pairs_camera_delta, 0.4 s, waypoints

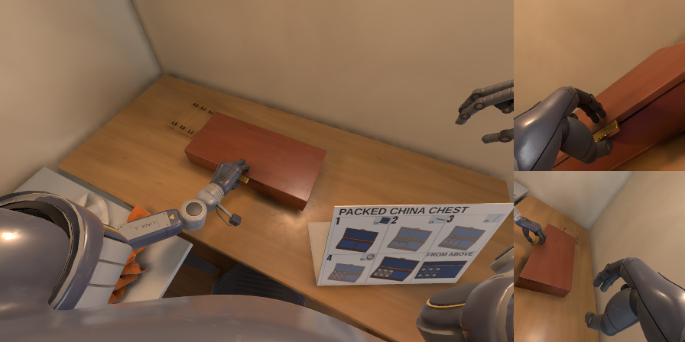R 417 -84 375, -18 35 92, -69 -71 13, 42, tips 15 18 125, 24 75 125, 6 75 125, -10 40 66, -21 39 60. L -53 14 704, 28 -3 96, -39 91 14, 34, tips 15 -21 124, 24 -71 125, 7 -70 125, -10 -40 66, -21 -39 60. Base. Head 9 59. Camera 1477, 0 -52 -86

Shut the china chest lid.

R: position x=+0 y=+0 z=+0 grip=+1 thumb thumb_x=+0 thumb_y=+0 thumb_z=+0 index index_x=+0 index_y=+0 index_z=+0 middle middle_x=+0 middle_y=+0 middle_z=+0 little little_x=+0 little_y=+0 little_z=+0 | L: position x=+0 y=+3 z=+3 rotation rx=-0.1 ry=+0.0 rz=+0.0 grip=-2 thumb thumb_x=+0 thumb_y=-3 thumb_z=-1 index index_x=+0 index_y=-1 index_z=+0 middle middle_x=+0 middle_y=-1 middle_z=+0 ring ring_x=+0 ring_y=+0 ring_z=+0 little little_x=+0 little_y=+0 little_z=-1
